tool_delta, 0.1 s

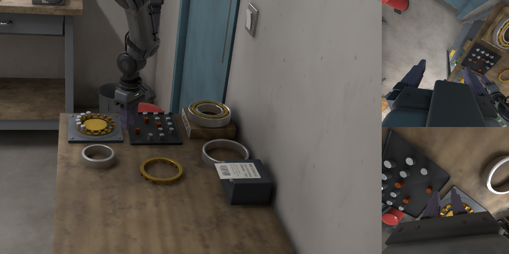R -113 814 1483, 0 100 0, -51 0 -86, 28. L -88 603 1820, 0 100 0, 43 0 -90, 94. Base. Camera 1726, 5 48 88, 99 -10 0

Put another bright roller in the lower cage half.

R538474503500500497500 L500500500 B500500500
